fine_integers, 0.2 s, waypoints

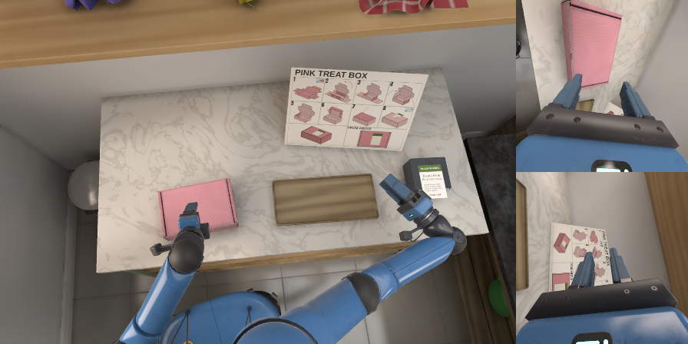R 363 -660 254, 91 42 0, 0 0 100, 30. L 436 -114 227, 54 -10 -84, 83 -14 54, 70. Base. Camera 180 -221 1292, 30 -9 -95, -31 -95 0
36274,-65984,25397,9699,15205,15172,3008,43592,-11356,22663,20317,17077,5035,7048,0,0,0

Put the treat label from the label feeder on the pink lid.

36149,-66265,25254,9698,15180,15204,3007,43465,-11642,22623,20403,16996,5081,7048,-3569,-6847,15
